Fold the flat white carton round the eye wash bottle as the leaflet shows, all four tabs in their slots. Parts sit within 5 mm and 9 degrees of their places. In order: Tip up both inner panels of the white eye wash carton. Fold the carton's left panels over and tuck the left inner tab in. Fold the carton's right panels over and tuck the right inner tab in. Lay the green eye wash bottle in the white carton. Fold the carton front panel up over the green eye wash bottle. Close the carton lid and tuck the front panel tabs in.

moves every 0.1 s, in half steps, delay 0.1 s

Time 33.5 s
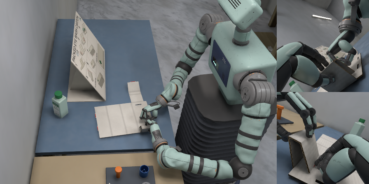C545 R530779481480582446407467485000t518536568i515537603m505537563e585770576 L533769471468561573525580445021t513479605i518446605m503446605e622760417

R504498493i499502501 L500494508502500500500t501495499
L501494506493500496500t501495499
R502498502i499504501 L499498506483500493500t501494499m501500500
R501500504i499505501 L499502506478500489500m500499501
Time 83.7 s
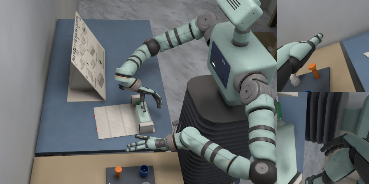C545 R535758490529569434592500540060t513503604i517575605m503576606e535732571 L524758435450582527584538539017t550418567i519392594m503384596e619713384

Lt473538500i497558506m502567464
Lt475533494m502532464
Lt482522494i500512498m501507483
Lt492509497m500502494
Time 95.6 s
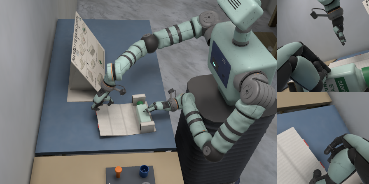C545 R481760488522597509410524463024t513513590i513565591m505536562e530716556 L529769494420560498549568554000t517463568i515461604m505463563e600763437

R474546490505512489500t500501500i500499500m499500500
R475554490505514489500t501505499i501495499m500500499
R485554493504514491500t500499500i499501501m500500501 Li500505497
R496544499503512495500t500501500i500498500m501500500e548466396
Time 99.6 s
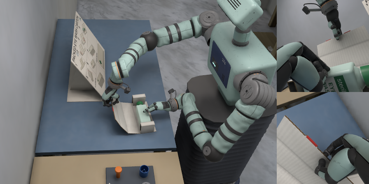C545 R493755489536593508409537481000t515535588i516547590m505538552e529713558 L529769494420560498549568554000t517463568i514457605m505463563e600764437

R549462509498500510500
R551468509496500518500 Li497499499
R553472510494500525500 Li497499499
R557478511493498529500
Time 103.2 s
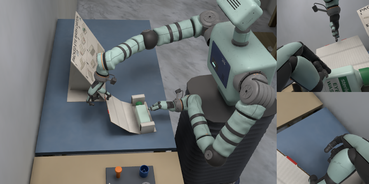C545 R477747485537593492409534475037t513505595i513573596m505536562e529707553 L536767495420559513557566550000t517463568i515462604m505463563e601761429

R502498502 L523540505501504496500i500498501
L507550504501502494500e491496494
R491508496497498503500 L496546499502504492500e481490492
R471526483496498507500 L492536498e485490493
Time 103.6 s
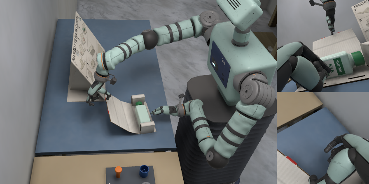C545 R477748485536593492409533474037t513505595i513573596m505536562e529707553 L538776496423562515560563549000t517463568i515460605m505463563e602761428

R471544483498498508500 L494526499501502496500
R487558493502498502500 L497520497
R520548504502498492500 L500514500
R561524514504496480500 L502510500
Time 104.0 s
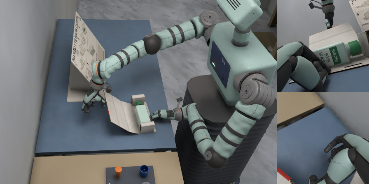C545 R474759482536593492410533472037t513505595i513573596m505536562e532709545 L537781496424563517562562548000t517463568i515458605m505463563e600760428

R576518519507494471500
R572526518509494467500 Li500503499
R568524515510494465500
R570514516508494465500 Li500505498
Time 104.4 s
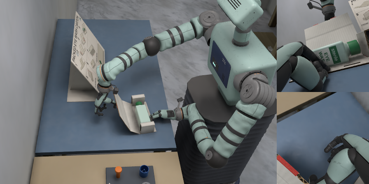C545 R488763486554584499419552471037t513505595i513573596m505536562e532714549 L537781496424563517562562548000t517463568i515457606m505463563e600760427

R572500516510496472500t500500499
R570486518515496481500
R567482519515498487500 Li500505498
R564486518517498489500
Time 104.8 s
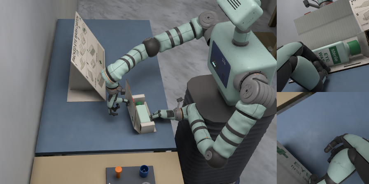C545 R504763489569572507431568474036t513506594i513573596m505536562e532719553 L537781496424563517562562548000t517463568i515459605m505463563e600760427

R558494517517498489500
R554500516516500491500
R546504512512500492500
R535508510510500494500t500498501
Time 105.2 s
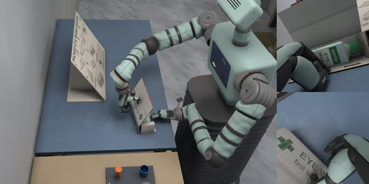C545 R516762493573567516436575483035t513507594i513573596m505536562e531720558 L537781496424563517562562548000t517463568i514459605m505463563e600760427

R527510508507500495500
R523510505503500497500
R516508503500500502500
R510502502498500510500t500498501
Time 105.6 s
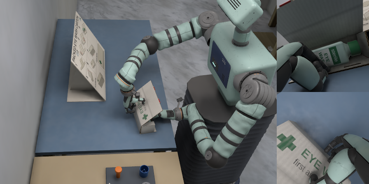C545 R522764495574564518437577485036t513506594i513573596m505536562e531721560 L537781496424563517562562548000t517463568i514459605m505463563e600760427

R506498501497500516500
R506500501496500518500t500497501
R508502500493500521500
R510502500492498525500
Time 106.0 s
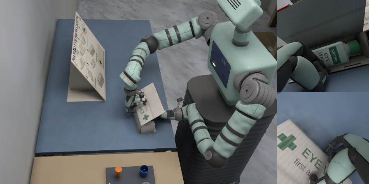C545 R522765495565574516428567483037t512505595i513573596m505536562e531722564 L537781496424563517562562548000t517463568i514459605m505463563e600760427

R510504502493500529500
R510506502493500533500
R510506502490500535500 Li500504498
R509506504492500535500e510526521 Li500504498
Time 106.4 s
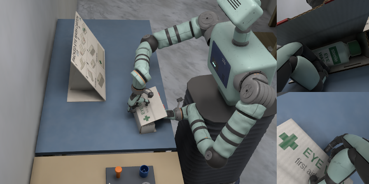C545 R523767495547588511415548480037t512505595i513573596m505536562e532725569 L537781496424563517562562548000t517463568i514459605m505463563e600760427

R508504502494500525500t500499500e510522512 Li500504498
Re505510507 Li500504498
L500502498i500504498
L502494498i500504498
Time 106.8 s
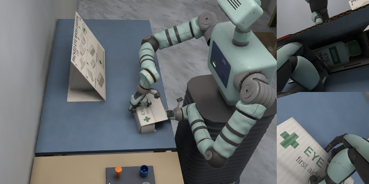C545 R524768495537593509410538479038t512504595i513573596m505536562e533728570 L537781496424563517562562548000t517463568i514459605m505463563e600760427

Rt501500500 L522488503i500503498
L552486507i500502498
L572482510498498502500i500501499
Rt502502500 L576478509497498503500i500499500
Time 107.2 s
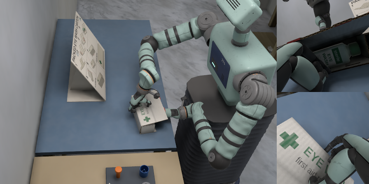C545 R524768495537592509410538479038t512504595i513573596m505536562e533728570 L546778497424564516562562548000t517464568i515464603m505463563e608763428

L560462505e547514502
L539440500502500498500e527506500
R500500500 L515426497
L497422497
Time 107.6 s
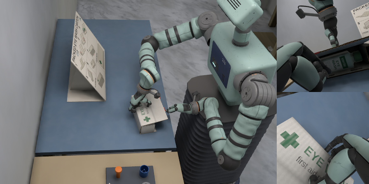C545 R524767495537592509410538479037t513505595i513573596m505536562e533728570 L555769497425564516562561549000t517464568i515464603m505463563e615765429

L483438502
Rt501501501 L475460511
L479480512
hold
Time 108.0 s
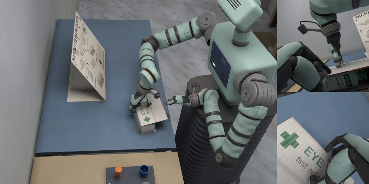C545 R524768495537592509410538479037t513505595i513573596m505536562e533728570 L551758498425564516562561549000t517464568i515464603m505463563e614767432

hold
Rt501502500
L502498500500502500500
R500500500500500498500 L492502507
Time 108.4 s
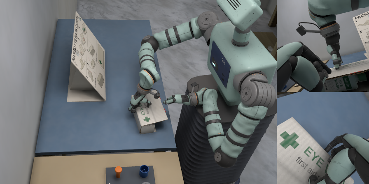C545 R524768495537592509410538479037t513505595i513573596m505536562e533728570 L551757498425564516562561548000t517464568i515464603m505463563e613766433

R500502500501500494500 L479510514500500500500
R498504500502500490500 L477522513
R498504500503500488500 L485530505
R498504500503500488500t500502500 L492536498e484492488
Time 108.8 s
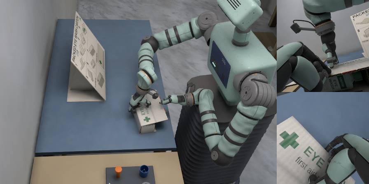C545 R524768495542590511413544479037t514505595i513573596m505536562e533727570 L546761501425564516562561549000t517464568i515464603m505463563e609766434

R498502498500500490500 L497538497500498502500e488492489
R500500498500500492500t499499500 L494534499499498504500i499498501
L490530498i499497501
L486526497i499496501
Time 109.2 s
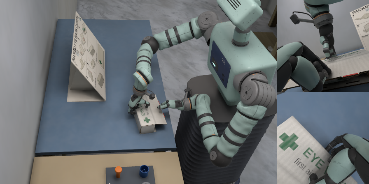C545 R524769495549586512416550479036t513506595i513573596m505536562e533727568 L545770500423562516560563549000t517464568i515463603m505463563e607764432

L482522496500498502500
L480516496
L480510496498498502500i499494502
Rm500500501 L482504496497498503500i499493502
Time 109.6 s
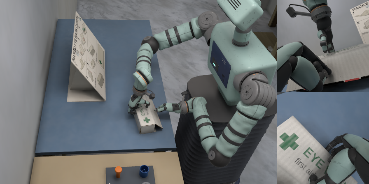C545 R524769495549587512416550479037t513505595i513573596m505537562e533727568 L541774499422561514559564549000t517464568i515465603m505463563e605764432

L484498498499498506500i499492503
R505500503i499500500 L486494499i498491503
L486492497499498504500
L486492497499496506500i498490503
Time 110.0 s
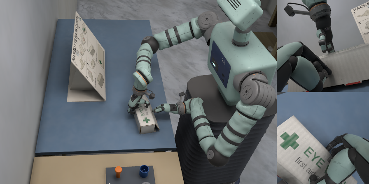C545 R524769495548587512416550479037t513505595i512574596m505537563e533727569 L539773498420559513557566549000t517464568i515466602m505463563e603763432

Ri500499500m500499499 L486494499i498489504
R505502503500500502500 L488494499499498504500i498488504
R508502502499502506500i500498500 L488494499499498506500i498487504
R510504502498502510500 L490496500i497485505
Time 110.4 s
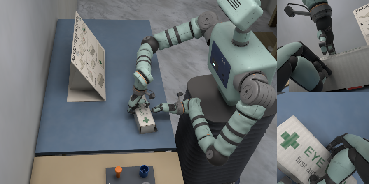C545 R523769495546588511414548479038t513505595i512574596m505537563e533727569 L537773498418556511553568550000t517464568i516467602m505463563e603763433

R509506504497500514500
R509506504497500514500m500499499 L496498499i497484505
R510508502497500514500 L496500499i497482505
R510508502498500510500i501497500 L500502500i497480506
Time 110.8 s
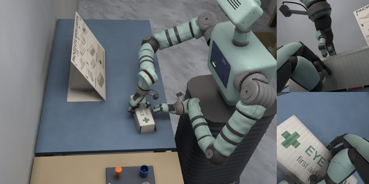C545 R524769495536593509410537478037t513505595i512574596m505537563e534728571 L536773498418556511553569550000t517463568i516466602m505463563e603763433

R508506502499500506500 L504504501i496480506
L504504501i496480505
R508504502498500498500m500498499 L504504499
R506504501499500494500i500497500 L502504498
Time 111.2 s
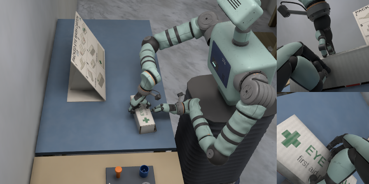C545 R524770495533594509409534478037t513505595i513574596m505537562e534729571 L538774499418556511553569550000t517463568i514459605m505463563e604764433

R506504501502500492500 Li497485503
hold
R506504501501502494500i500496500 Li498487502
Ri500495500m501500499 Li498491502
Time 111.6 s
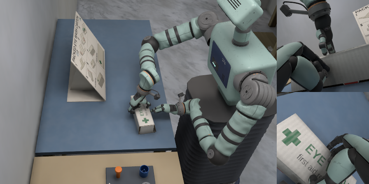C545 R524769495536593509410538478037t513505595i513575596m505536562e533728570 L539774499418555511553569550000t517463568i514455606m505463563e604764433

Li498490502
R508506502500500500500
R508506502499500504500 Li498490502
R508506502497500505500 L495498497i498491502
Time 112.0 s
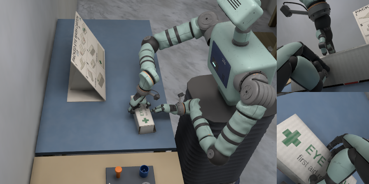C545 R524769495535593509409536478037t513505595i513574596m506536562e534728570 L539774499418555511553569550000t517463568i514456606m505463563e604764433

R507506504497500505500i500495500m500500501 L493498496
R507508504499500506500i500495499 Li498492502
R508508502499500506500 Li498491502
Ri501494499m499500500 L494500499
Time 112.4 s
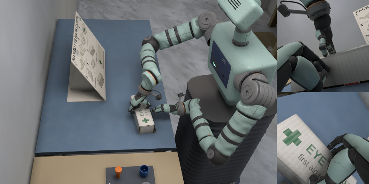C545 R524770495530595508408531477037t513505595i512574596m506536563e534729571 L538774499417555511553569550000t517463568i514458605m505463563e604764433

R505508503500502502500 Li498491502
Li498492502
hold
R506508501i500493499
R502506500501500494500 L497500497i498491502
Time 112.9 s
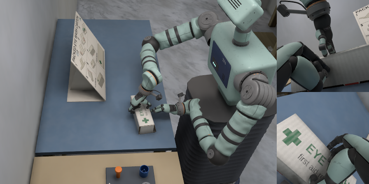C545 R524770495530595508407531478037t513505594i513574596m505536563e534729571 L538774499417555511553569550000t517463568i514458605m505463563e604764433

R498504500504502482500m500501500 L499500496500502500500
R497500497504504474500 L499498496i498492502
R498498498504502472500i500494500 L498494498500502500500
R500498500505500479500 L498492498
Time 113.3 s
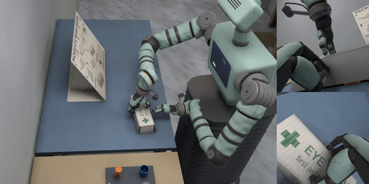C545 R523769495543590510412544481036t513505595i513572595m505536561e533727569 L538774498418555512553569549000t517463568i514458605m505463563e604763432

R504498501 L498488498i499493501
R506498501i500497501m501500502 L498488500i499493501
L498488500i498491502
Li498493502
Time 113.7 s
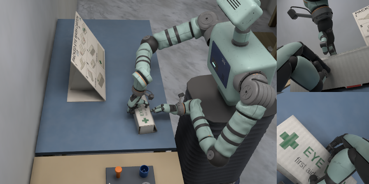C545 R523769495548587511415550482037t513505595i512572595m505537562e532726568 L538772498418555512554569549000t517463568i514459604m505463563e604763432

Ri501497500 Li499494502
Li499495501
Li499497501
Li499498501
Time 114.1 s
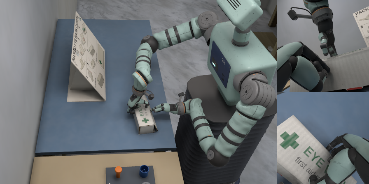C545 R523769495548587511415550481037t513505595i513572596m506537563e532726568 L538772498418555512554569549000t517463568i514459604m505463563e604763431

Li500499501
R504500501m500500499 L500498502i500499500
R502498500501500496500i501498500 L505496503i500501500e496500501
R498496500500500492500m499500499 L514496503e502502502
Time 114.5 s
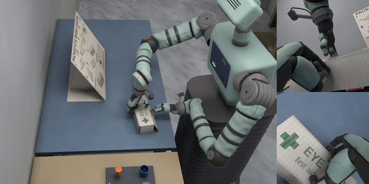C545 R523769495549587511415550482037t513505595i513572596m506537563e533726568 L538771498418555512553569549000t517463568i515460603m505463563e604763432

R496494499500500492500 L520498504500500498500i500502500e508504502
R494492499501500494500 L521496505501502496500i499500500
R494494499 L520494504501502496500i500502499
R494496499i499500501 L514496503501502496500i500502499
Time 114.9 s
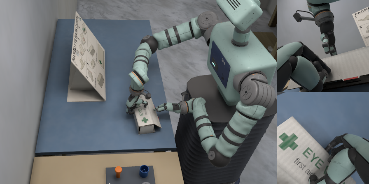C545 R521768494553584512418555482036t513505595i514571596m505537562e532725567 L542771499419557513555568549000t517463568i515461604m505463563e606764432

L504498501i501504498
Ri499501500 L494500499i500502499
L490500500500498502500i500502499
Ri500501499 L488500499499498504500i500502499
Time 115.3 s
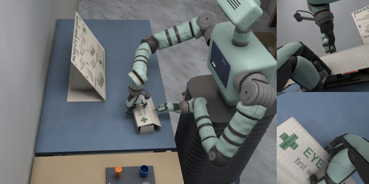C545 R521768494553584512418555482036t513505595i513572596m505537562e532725566 L542771499420558514556567549000t517463568i515464602m505463563e606764431

Ri500501500 L486498497
Ri500501500 L486498497i500502499
L488498497500498502500i500502499
L490498500
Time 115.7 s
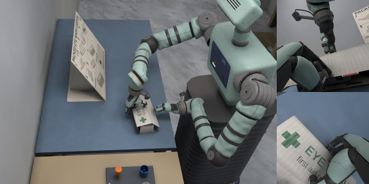C545 R521768494553584512418554482038t513505595i512574596m505537562e532725566 L539771498418557513555568549000t517463568i516468600m505463563e604763431

L494498501500500502500
Ri501499500
Ri501498500
hold
Ri500498500 Li499497502
hold
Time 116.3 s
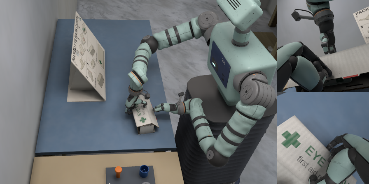C545 R521768494553584512418554482038t513505595i513574596m505537562e532725566 L538771498418556512554568549000t517463568i517471599m505463563e603763431

R503498503i500498500
Li499496502
Ri500497500
R504496501
